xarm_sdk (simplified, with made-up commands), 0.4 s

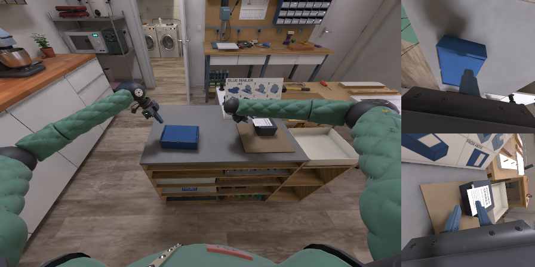R 817 -340 875, 26 -72 -65, 0 -67 74, 34. L 778 220 905, -3 -42 -91, 100 -8 0, 0. Base. Camera 146 -1 1429, 70 -2 -71, -3 -100 0
right.set_servo_cartesian([817.0, -339.6, 874.7, 131.0, -10.0, 11.1])
right.set_gripper_position(264)
left.set_servo_cartesian([777.8, 220.3, 905.0, 179.8, 25.1, 85.5])
left.set_gripper_position(0)
base.move(0.0, 0.0, 0.0)

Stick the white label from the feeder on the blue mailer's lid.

right.set_servo_cartesian([815.8, -376.2, 855.0, 131.1, -9.9, 11.1])
left.set_servo_cartesian([777.7, 219.6, 905.1, 179.9, 25.1, 85.5])
left.set_gripper_position(1)
base.move(0.0, 0.1, 0.0)
